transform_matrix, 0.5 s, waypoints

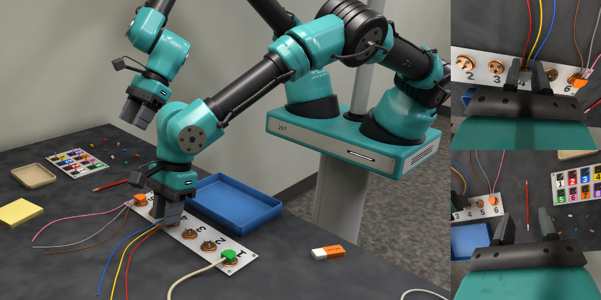R 697 -200 153, 61 0 -79, 2 -100 1, 44. L 781 30 33, 22 4 -98, 1 -100 -4, 24. Camera 1228 626 515, -65 -64 -41, -71 71 3
right matrix: 0.793 0.015 0.610 0.697 0.016 -1.000 0.005 -0.200 0.610 0.006 -0.793 0.153; gripper: 0.044
left matrix: 0.976 0.006 0.217 0.781 -0.002 -0.999 0.036 0.030 0.217 -0.036 -0.976 0.033; gripper: 0.024

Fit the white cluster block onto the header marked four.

right matrix: 0.792 0.016 0.610 0.698 0.017 -1.000 0.005 -0.199 0.610 0.006 -0.792 0.153
left matrix: 0.976 0.012 0.218 0.781 0.013 -1.000 -0.002 0.031 0.218 0.005 -0.976 0.018; gripper: 0.010
